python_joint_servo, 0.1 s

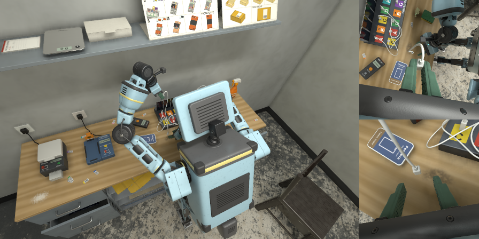R joints 130 8 -104 120 53 -67 91, 423 99 930, 49 38 -78, 56 -82 -5, 48. L joints 154 34 -71 73 130 -113 -27, 442 167 1329, -1 -42 -91, -100 0 1, 10. Torso joints 386. Base. Camera -237 408 2036, 54 -30 -78, -41 -91 6
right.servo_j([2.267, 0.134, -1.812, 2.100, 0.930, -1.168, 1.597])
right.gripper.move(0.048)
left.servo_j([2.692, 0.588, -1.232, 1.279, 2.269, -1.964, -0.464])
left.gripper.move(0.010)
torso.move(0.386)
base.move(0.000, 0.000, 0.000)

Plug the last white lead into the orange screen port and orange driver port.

right.servo_j([2.240, 0.117, -1.823, 2.048, 0.906, -1.140, 1.576])
right.gripper.move(0.037)
left.gripper.move(0.000)
